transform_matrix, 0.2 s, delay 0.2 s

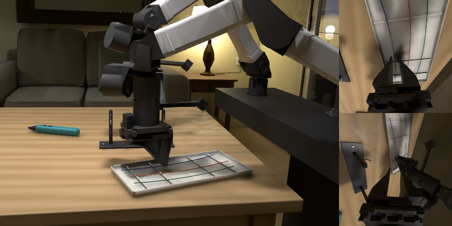R 450 -50 131, 3 67 -74, -2 74 67, 28. L 467 67 25, 0 0 -100, -21 98 0, 17. Camera 645 825 329, -23 -94 -24, -97 23 4
right matrix: -0.999 -0.020 0.028 0.450 0.005 0.739 0.673 -0.050 -0.034 0.673 -0.739 0.131; gripper: 0.028
left matrix: -0.977 -0.214 0.000 0.467 -0.214 0.977 0.004 0.067 -0.001 0.004 -1.000 0.025; gripper: 0.017

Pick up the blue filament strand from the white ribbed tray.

right matrix: -0.999 -0.020 0.029 0.450 0.005 0.741 0.672 -0.050 -0.035 0.672 -0.740 0.131
left matrix: -0.977 -0.213 0.001 0.467 -0.213 0.977 0.004 0.066 -0.002 0.004 -1.000 0.017; gripper: 0.018
